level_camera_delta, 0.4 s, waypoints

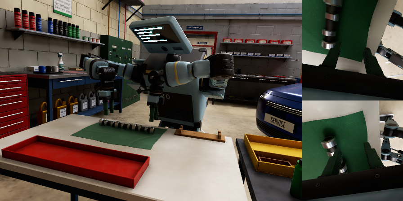R -213 288 1101, 8 100 -2, 31 0 95, 48. L 29 287 1024, -3 100 2, 31 -1 95, 48. Base. Camera 354, 1 19 98, 100 -6 0

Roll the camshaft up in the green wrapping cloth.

R516546529503500508500 L503546531500500497500 B500500500
